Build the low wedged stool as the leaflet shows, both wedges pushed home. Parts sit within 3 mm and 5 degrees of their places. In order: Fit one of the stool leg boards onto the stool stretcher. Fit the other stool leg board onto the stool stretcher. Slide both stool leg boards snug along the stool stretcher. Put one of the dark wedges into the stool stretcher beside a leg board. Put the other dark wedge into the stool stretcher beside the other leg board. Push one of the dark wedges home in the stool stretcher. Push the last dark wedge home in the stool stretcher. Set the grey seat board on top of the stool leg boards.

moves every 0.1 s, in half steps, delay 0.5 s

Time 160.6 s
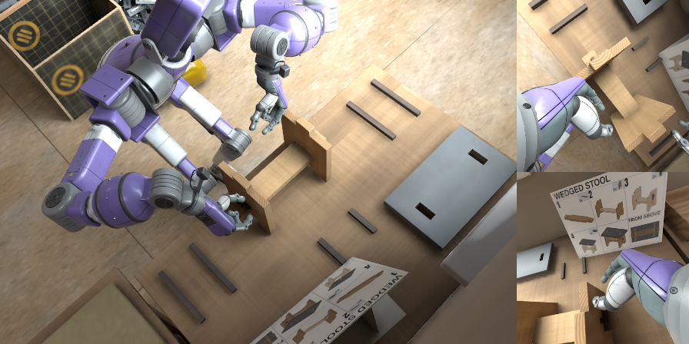C562 R459782369550567554530545416019t515523624i515571625m507543574r490540566e357767369 L471775423444551435450416477019t515477624i515429625m506456574r490460566e512766507

R533472475544534516500 L586536518503462531500
R533472477532526512500 L548544503502472523500
R526476482519518506500 L511538494500484512500
R512484490510510502500 L495524493
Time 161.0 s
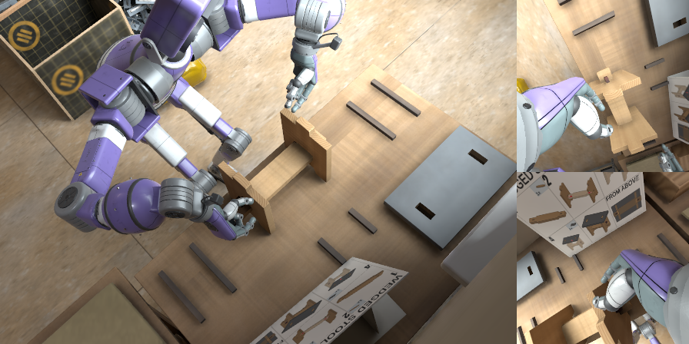C562 R464778365561552560496577437019t515523624i515571625m507543574r490540566e370763367 L496765432451539422482408465019t515477624i515429625m506456574r490460566e513765523

R503494496
hold
L498500500
hold
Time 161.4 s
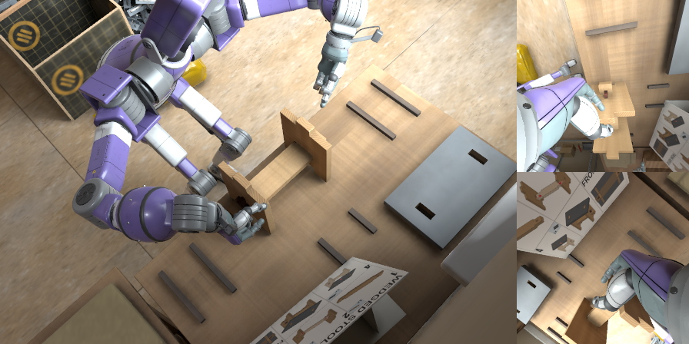C562 R470772361568543559477589461019t515523624i515571625m507543574r490540566e379760368 L511771435463531413508407463019t515477624i515429625m506456574r490460566e513770528

Re493482503
Re489470506
Re486468508
Re493470507
Re492468509
